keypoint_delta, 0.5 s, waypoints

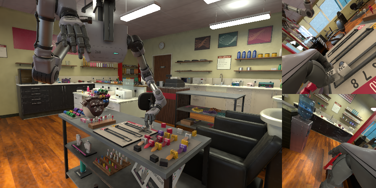R -205 -73 540, 14 99 0, 47 -7 -88, 96, tips 15 -12 123, 26 105 124, 5 106 125, -16 106 122, -40 102 103. L 61 367 1076, -10 96 -26, 68 26 68, 11, tips 14 -33 125, 21 -58 126, 5 -59 125, -12 -42 56, -28 -39 51. Base. Camera 431, 0 13 99, 100 -1 0

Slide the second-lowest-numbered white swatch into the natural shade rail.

R500500500 L501507497490498498505504513t503478492i499513495m500509496r500500501l500500500 B500500500
